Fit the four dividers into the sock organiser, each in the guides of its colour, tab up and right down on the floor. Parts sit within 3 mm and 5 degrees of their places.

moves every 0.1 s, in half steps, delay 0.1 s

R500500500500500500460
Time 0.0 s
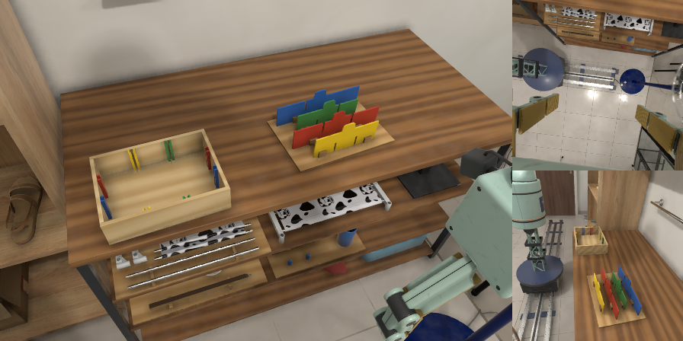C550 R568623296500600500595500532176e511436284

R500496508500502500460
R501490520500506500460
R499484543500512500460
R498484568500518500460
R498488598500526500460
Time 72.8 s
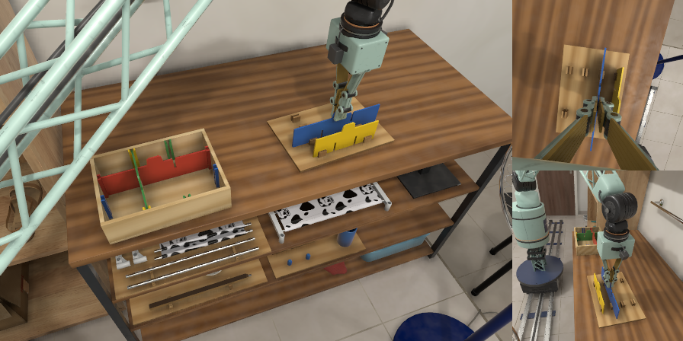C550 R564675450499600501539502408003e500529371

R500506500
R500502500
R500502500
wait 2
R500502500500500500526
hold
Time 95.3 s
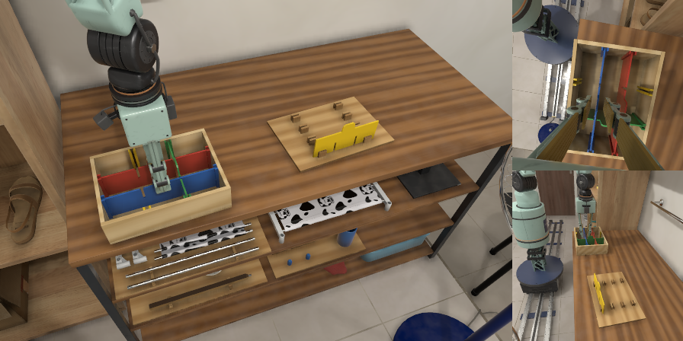C550 R454674393500600500464501593032e441478356

R501444501
R512438505
R529448510
R554470521
R578488530
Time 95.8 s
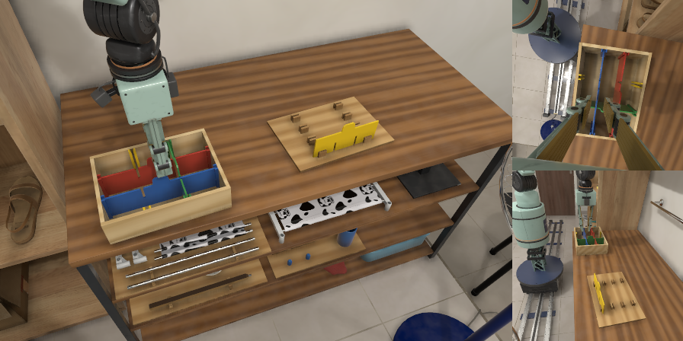C550 R459661395500600500464500593032e440471345

R598500537
R613502542500498500500
R620500546
R624502547
R623502546
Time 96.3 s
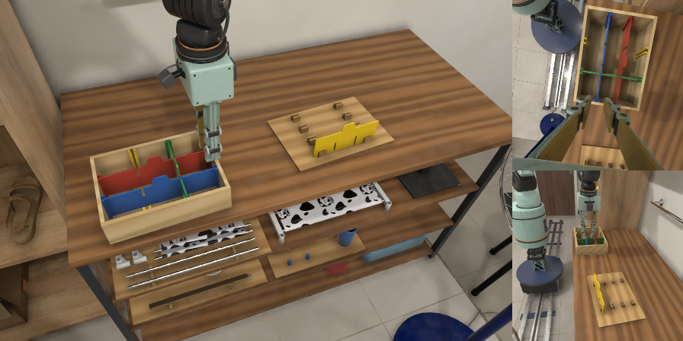C550 R488660406498600499463500593032e457479349

R623502546
R621502547503498494500
R621502547
R623502546
R624502547
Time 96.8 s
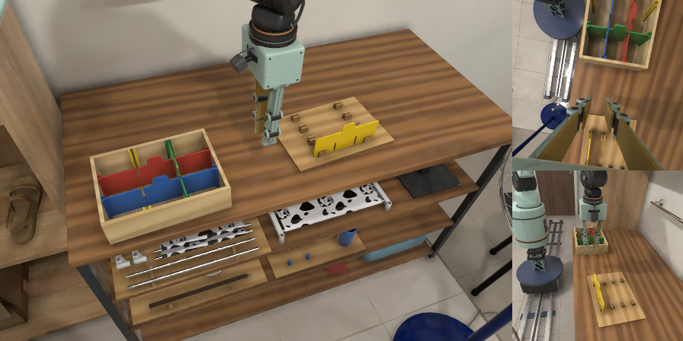C550 R520660419498600499462500592032e475490354

R623502549
R623502549501498496500
R621504547
R620508546
R610514542
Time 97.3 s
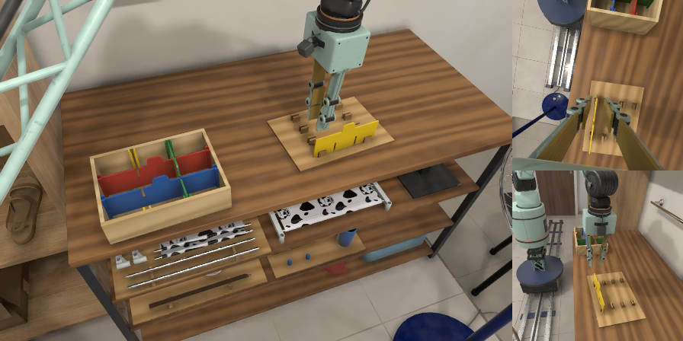C550 R552661432498600498461501592032e492508360

R595522538504500496500
R571524529
R546518517
R525510511
hold
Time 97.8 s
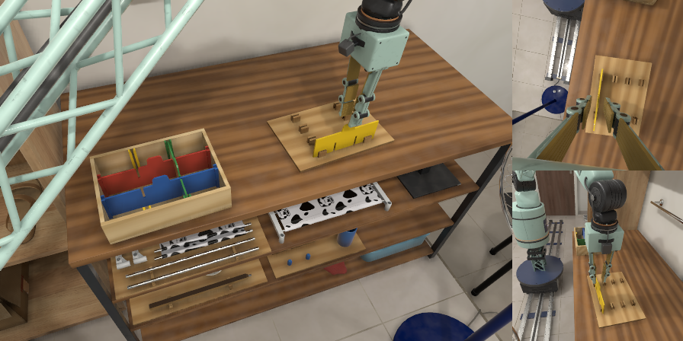C550 R569665438498600499461500592032e502521364

hold
hold
hold
R500512500501500499500
R500524500
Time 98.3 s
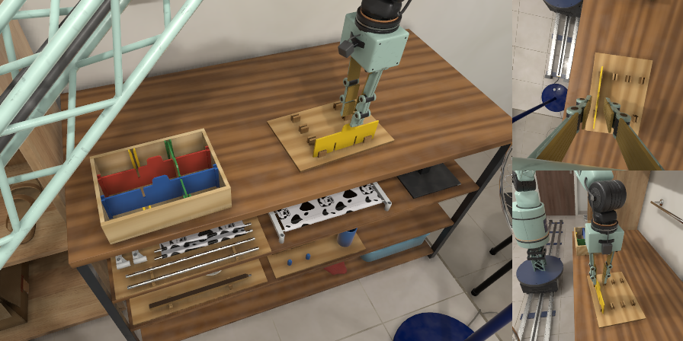C550 R569666438500600500461500592032e501521364

R500538500
R499542501
R499536501
R500524500
R500510500
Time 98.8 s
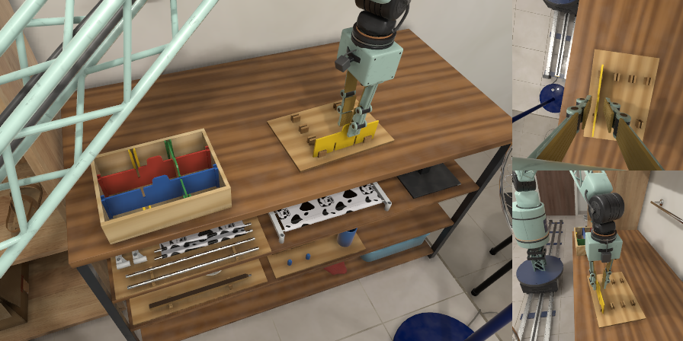C550 R569675438500600500461500592032e503525366

R500504500
hold
hold
R500500500500500500468
hold
hold
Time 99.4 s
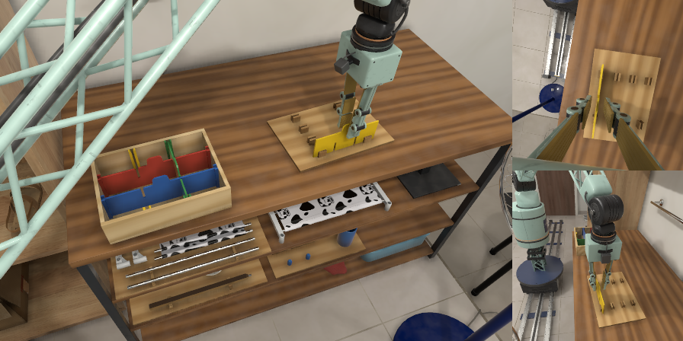C550 R569675438500600500461500592032e503525366

hold
hold
hold
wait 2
R500498500
R500488500
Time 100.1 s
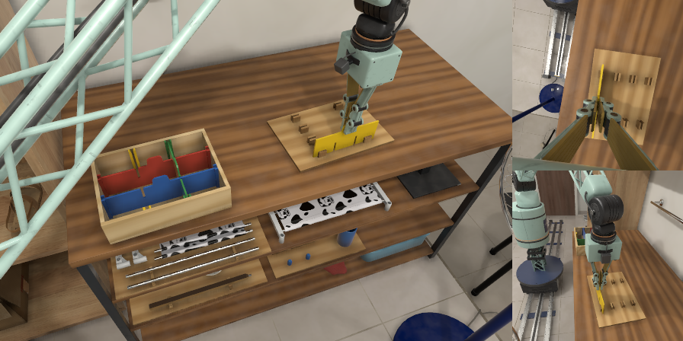C550 R569675438500600500461500592003e503525366

R500472500
R500444500
R500422500
R499408499
R499408499
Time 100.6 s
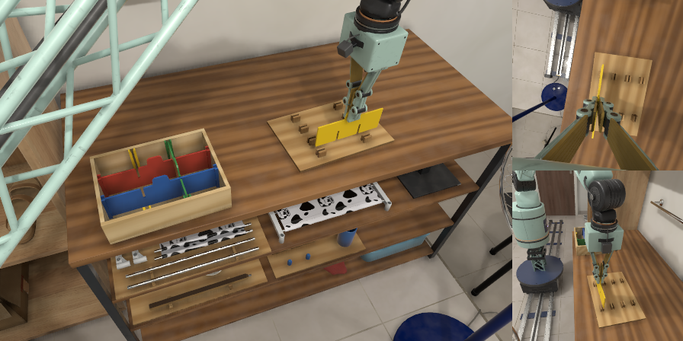C550 R569660438501600501461500592003e500517362

R490424496499504501500
R474446493499508501500
R451474486499516499500
R427490477499526499500
R402498468499534499500
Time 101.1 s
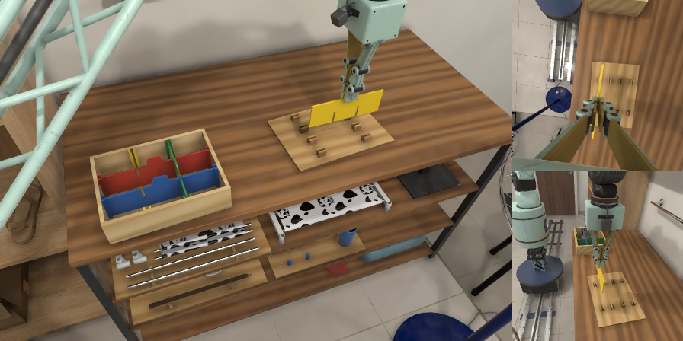C550 R559647435501600501472500596003e491504357

R385498464499540501500
R376498461499542501500
R375498460497544503500
R373498461497544503500
R373498461497544503500
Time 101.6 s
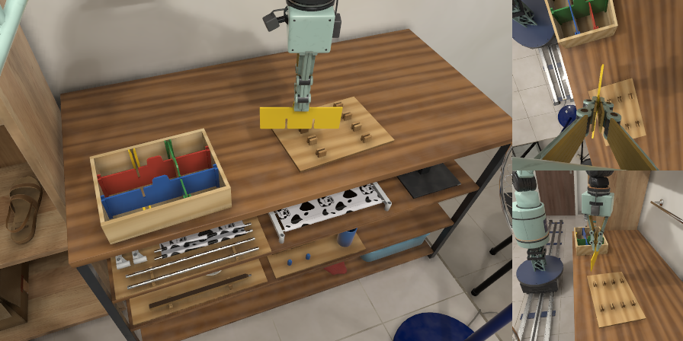C550 R527647425504600501511498599003e472486350

R373500461496544504500
R376500461496544504500
R376500461496544504500
R373500461497544503500
R373500461497546503500
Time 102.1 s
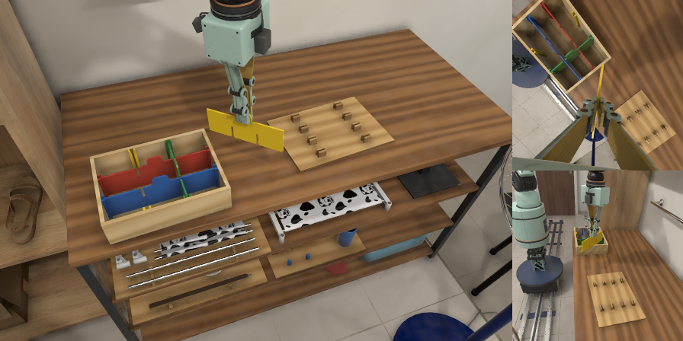C550 R494647414505600500550498587003e453474345

R373500461496544504500
R373500461496544504500
R375500463496544504500
R378502462496544504500
R380508462496542504500
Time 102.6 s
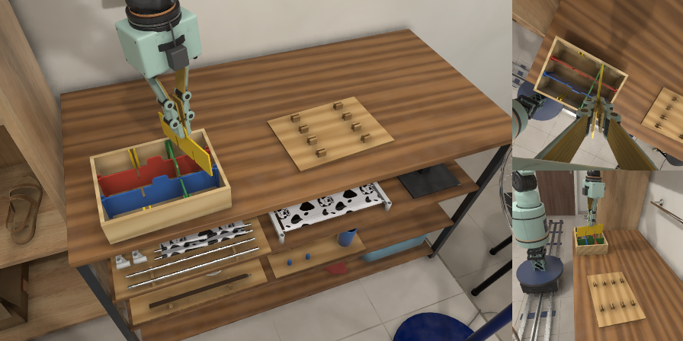C550 R461647403505600497581498559003e435467341

R394514469496538504500
R412518475497532506500
R440518483497522506500
R464514489499512504500
R484508497499506504500
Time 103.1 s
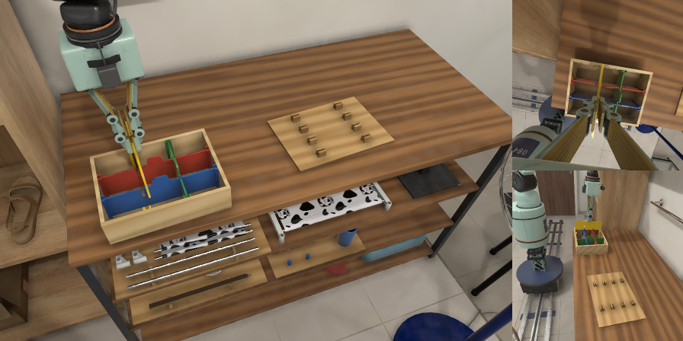C550 R441651397503600495593499537003e425466341

hold
hold
hold
R500510500
R499522499
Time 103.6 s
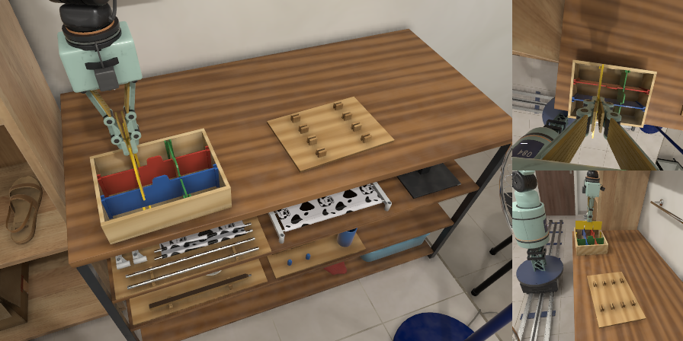C550 R440652397502600494593500536003e426466342

R500528500
R499524501
R499518504
R497514506
R499512504
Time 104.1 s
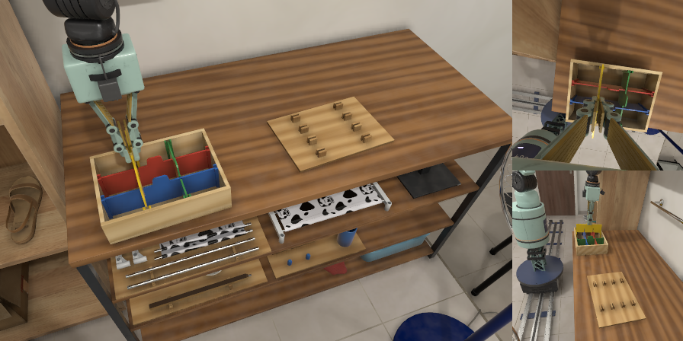C550 R440658397502600494593500536003e427470348

R500516500
R503522497506500503500
R503526494509500502500
R503530494507500504500
R501534496503500503500
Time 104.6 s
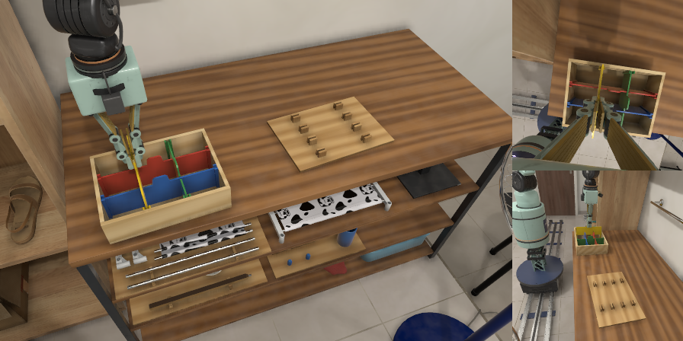C550 R440664396500600500593500536003e429472350

R501538499
R500538500
R500536500
R500528497
R500520500
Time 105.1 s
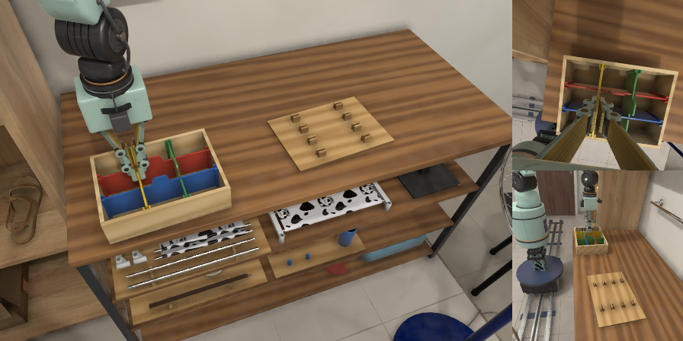C550 R440674396500600500593501536003e432478358

R500512500
hold
hold
hold
R500502500500500500526
hold
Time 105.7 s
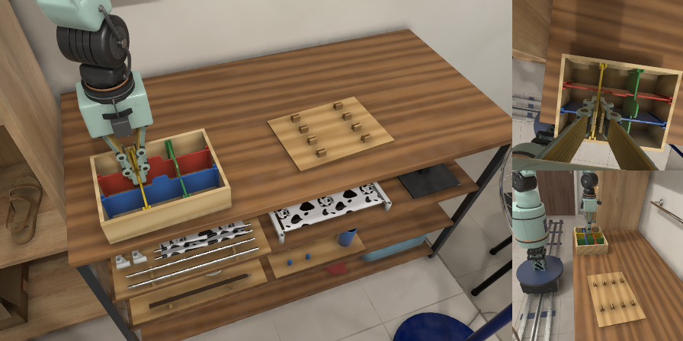C550 R440675396500600500593500536003e432479359

hold
hold
hold
hold
R500492500
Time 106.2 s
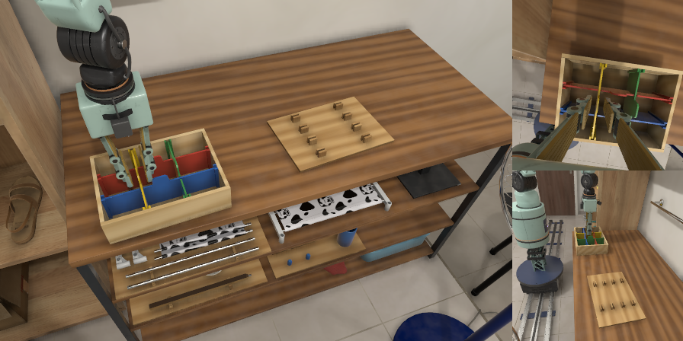C550 R440676396500600500593500536032e432479360

R500480500
R500460500
R500436500
R498414490
R495402476
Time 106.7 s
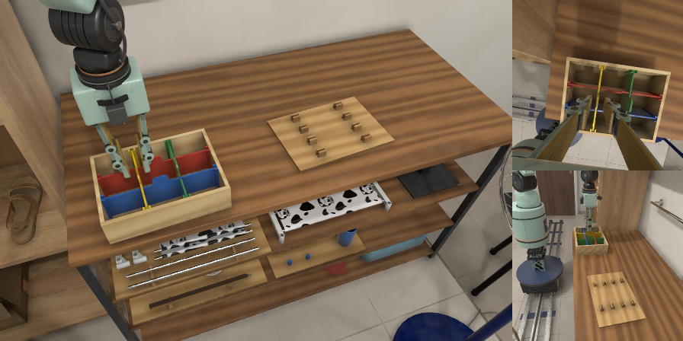C550 R440662395500600500593500536032e429470348

R489406461
R487418448
R489440452
R491466465
R496488483
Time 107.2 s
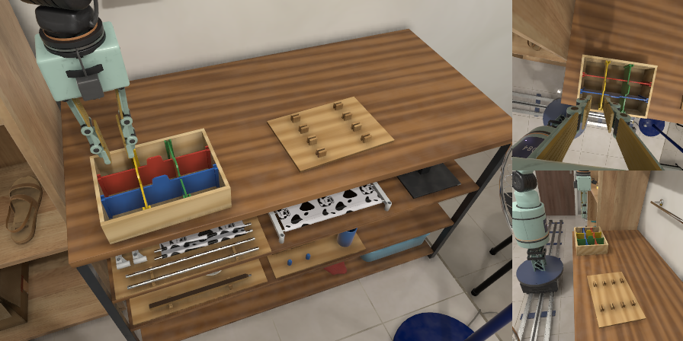C550 R438643385500600502593499536032e424457325

R498498493
hold
hold
hold
hold
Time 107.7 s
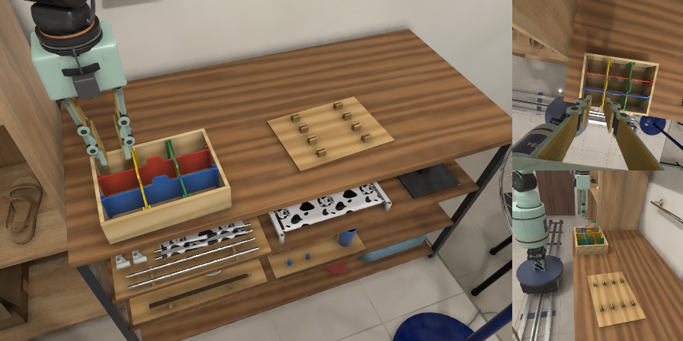C550 R437643384500600500593500536032e424457325

hold
hold
hold
hold
hold
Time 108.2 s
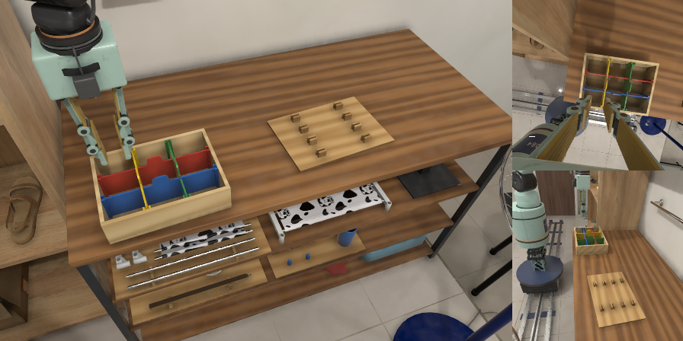C550 R437643384500600500593500536032e424457325

hold
hold
hold
hold
hold
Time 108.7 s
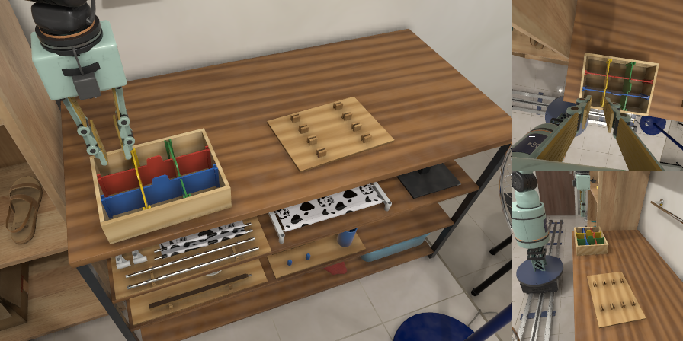C550 R437643384500600500593500536032e424457325

done
